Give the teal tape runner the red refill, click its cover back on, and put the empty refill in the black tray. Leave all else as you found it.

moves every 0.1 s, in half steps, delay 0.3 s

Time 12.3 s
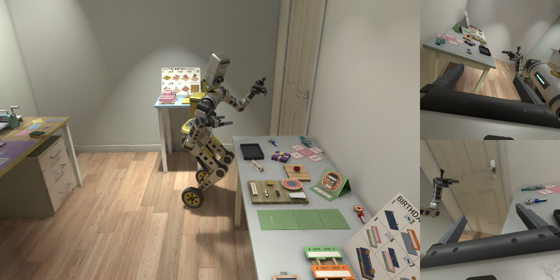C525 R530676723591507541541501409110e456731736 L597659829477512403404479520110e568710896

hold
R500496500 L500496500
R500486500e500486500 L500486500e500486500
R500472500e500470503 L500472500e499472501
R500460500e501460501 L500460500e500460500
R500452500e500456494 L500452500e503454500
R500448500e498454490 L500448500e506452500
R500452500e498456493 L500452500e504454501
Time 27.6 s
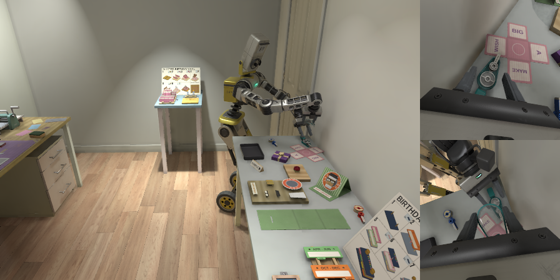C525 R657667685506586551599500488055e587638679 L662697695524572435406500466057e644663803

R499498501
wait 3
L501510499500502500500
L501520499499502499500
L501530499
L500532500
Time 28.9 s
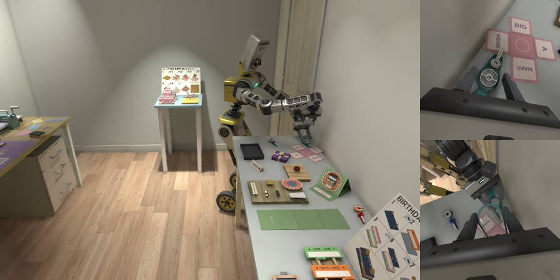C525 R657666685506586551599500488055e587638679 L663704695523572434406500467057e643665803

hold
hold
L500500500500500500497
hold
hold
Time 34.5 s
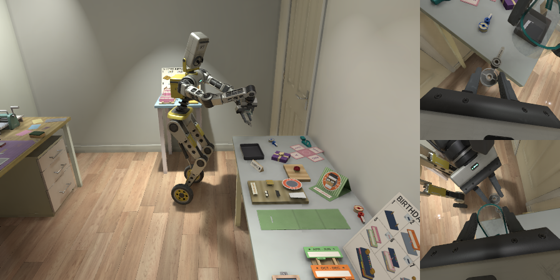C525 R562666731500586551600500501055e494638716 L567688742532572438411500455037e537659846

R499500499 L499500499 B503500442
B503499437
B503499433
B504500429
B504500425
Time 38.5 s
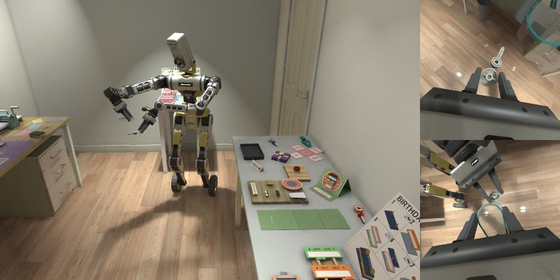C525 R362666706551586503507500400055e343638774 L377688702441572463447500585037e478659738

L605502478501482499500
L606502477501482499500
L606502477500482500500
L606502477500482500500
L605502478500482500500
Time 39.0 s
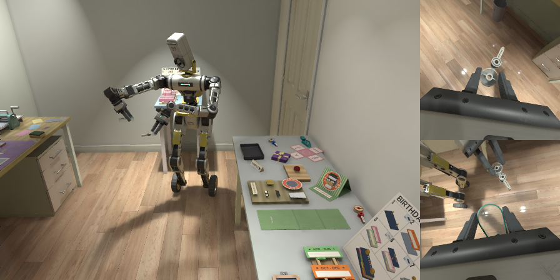C525 R362666706551586503507500400055e343638774 L406688695447572454434500575037e504665734

L606500477500482500500
L608502478501482499500
L605500478501482499500
L605500478500482500500
L605502478500482500500
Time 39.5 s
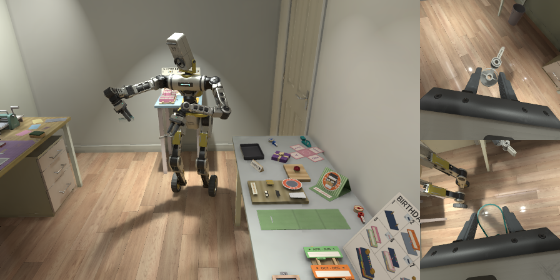C525 R362666706551586503507500400055e343638774 L433688690455571446423500564037e523667737

L605502478500482500500
L608500478500482500500
L608500478500482500500
L606502479501482499500
L605502478501482499500
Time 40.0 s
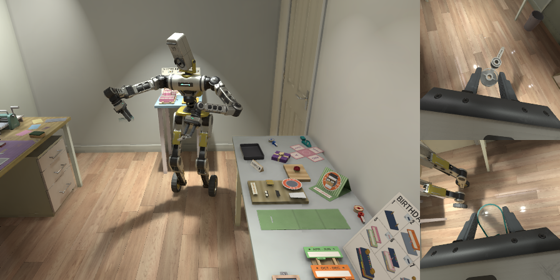C525 R362666706551586503507500400055e343638774 L462688684465572440414500550037e544665744

L605500478500482500500e556466539
L608502478500482500500e552464541
L608500478500482500500e545464540
L606500479500482500500
L606502479500482500500
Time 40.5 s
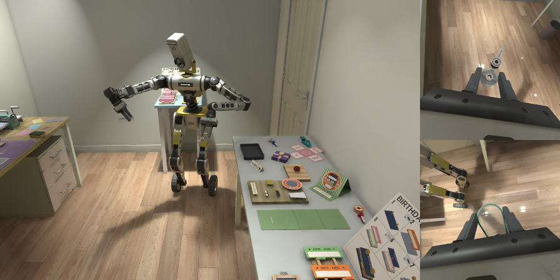C525 R362667706551586503507500400055e343638774 L491688678476572435406500535037e561658755

L606502479500482500500
L606500479500482500500
L606500479499482499500
L608500481500482497500
L608500481501482499500
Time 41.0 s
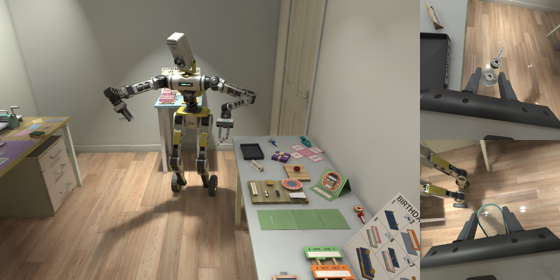C525 R362666706551586503507500400055e343638774 L521689672487572432402499519037e571648766

L605502481500482500500
L599506481500484500500
L587510483500486500500
L555520490500490500500
L525530496
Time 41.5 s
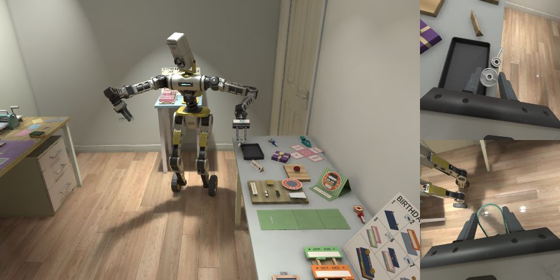C525 R362666706551586503507500400055e343638774 L550689666499572431400500502037e576642771

L508526499
L503516500
L497510500
hold
hold
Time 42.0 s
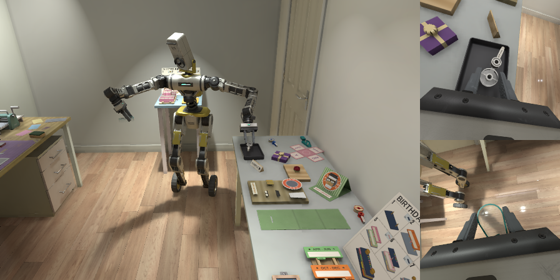C525 R362666706551586503507500400055e343638774 L561694664503572431400500496037e575643772

L500500500
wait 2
L506504502500498500500
L513512503
L513526503500498500500
L509536502500498500500
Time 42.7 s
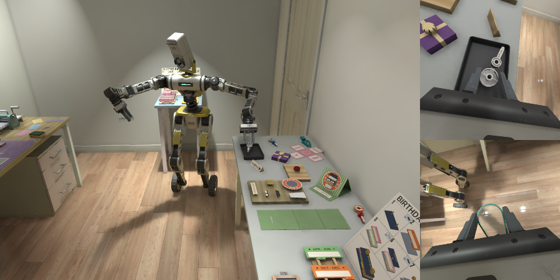C525 R362666706551586503507500400055e343638774 L560696664503572431400500496037e575644771

L503534500
L500526500
L500516500
L501510501
L500506500
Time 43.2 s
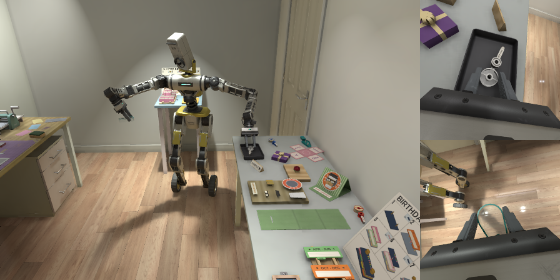C525 R362666706551586503507500400055e343638774 L563703665504572431400500495037e575646771

L500504500500500500510
hold
hold
hold
hold
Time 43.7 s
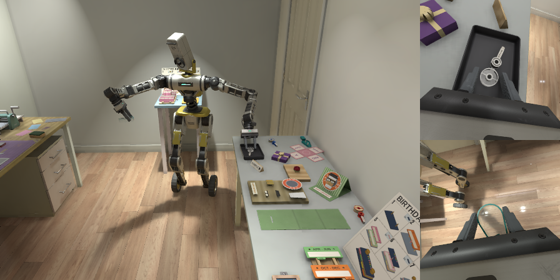C525 R362666706551586503507500400055e343638774 L563705665504572431400500494047e574647771

hold
L500498500
L500490500
L500478500
L500458500
L499438501500498500512
L488422508
L473416519503496500500
L458422529506494500500
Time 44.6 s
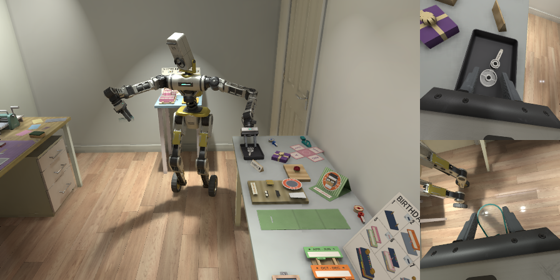C525 R362666706551586503507500400055e343638774 L563700665504572431400500494047e575645772

L447432539507492501500
L447444539506492502500
L454454534504494501500
L465468525504496501500
L477478517503496500500
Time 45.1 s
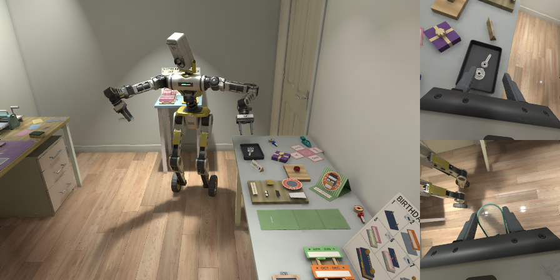C525 R362666706551586503507500400055e343638774 L554680671507574433401500490059e577637775

L485488511503498500500
L490494505
L493496502
hold
hold
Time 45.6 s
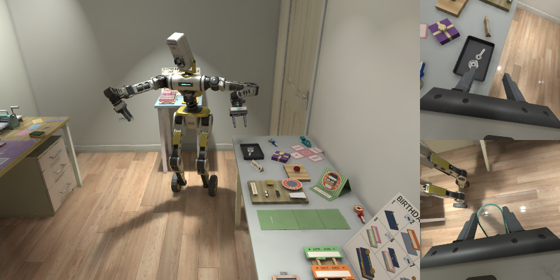C525 R362666706551586503507500400055e343638774 L546671678510576436401500485059e577636774

hold
B502500501
B507500504
B516500509
B524500514
B532501519
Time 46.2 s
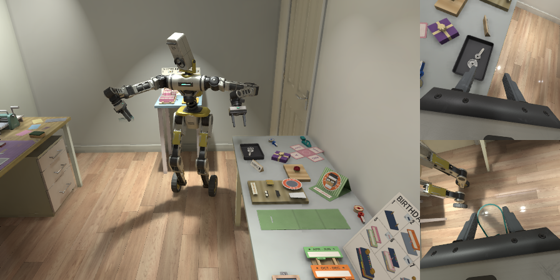C525 R362666706551586503507500400055e343638773 L545670678510576436401500485059e577637774

B540501523
L501502501 B546501526
R501502496 B552501530
R501500499 B557502533
B562502535
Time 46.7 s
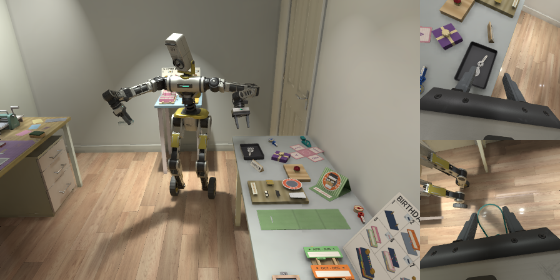C525 R367666687551586506513500401055e344638753 L551670669513576437402500480059e578636767

B565502537
B568502539
B569503540
L503500500 B570503540
B569503540
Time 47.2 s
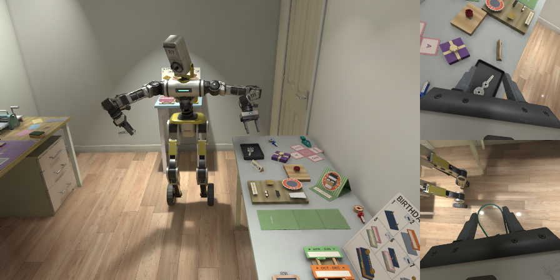C525 R381666645549586513526500403055e349638707 L565671651521576439405500467059e579636751

B568503540
L500500500 B566502538
B562502536
B558502533
B553502531
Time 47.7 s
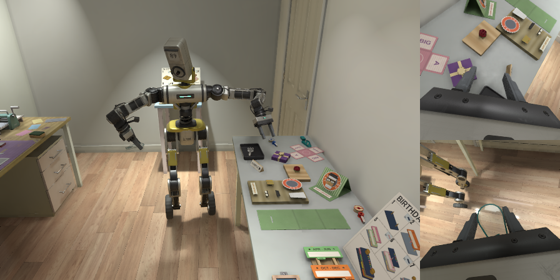C525 R404666597547586520540500408055e364638654 L586670632530576443412500453059e584636734

L500500500 B547501527
B541501524
B534500519
B526500515
R497500503 L497498500 B517500510
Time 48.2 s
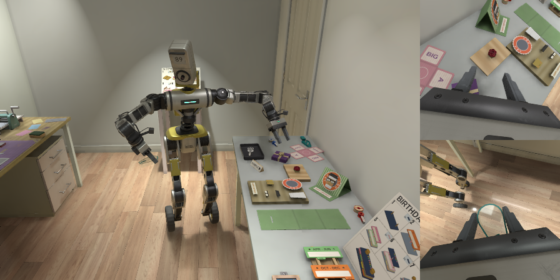C525 R429667562544586526551500414055e381638613 L604671619537577447418500443059e590636719

R497498503 B509500506
B505500502
B510500499
B521500496
B533500494
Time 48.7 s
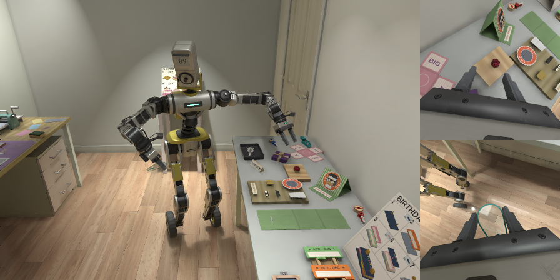C525 R440667548543586528556500417055e389638597 L612671614540577449421500438059e593636713

L501504496 B544500493
B552500492
B558499491
B562499490
B565499490
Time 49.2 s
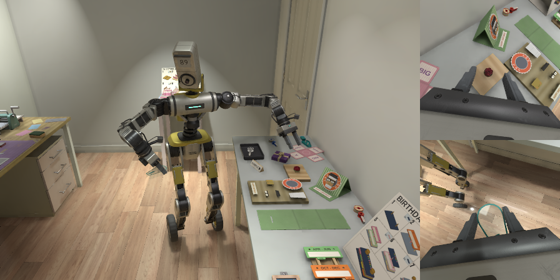C525 R441666536543586527554500416055e392638586 L615670599539576448420500440059e597636699

B564500490
B561500490
B556500491
B550499492
B541499493
